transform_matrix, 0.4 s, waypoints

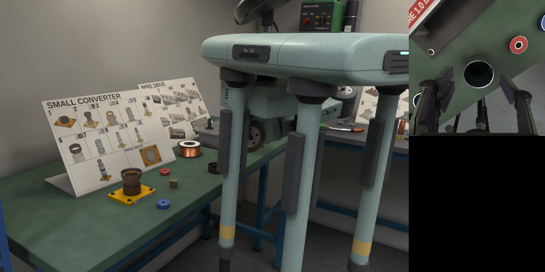R 468 -216 85, 0 0 -100, -26 -97 0, 74. Base. Camera -555 638 449, 81 -51 -28, -52 -85 3
matrix: 0.965 -0.261 -0.004 0.468 -0.261 -0.965 -0.001 -0.216 -0.004 0.002 -1.000 0.085; gripper: 0.074
base: 0.000 0.000 0.000

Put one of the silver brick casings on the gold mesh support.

matrix: 0.965 -0.261 -0.004 0.467 -0.261 -0.965 -0.001 -0.218 -0.004 0.002 -1.000 0.062
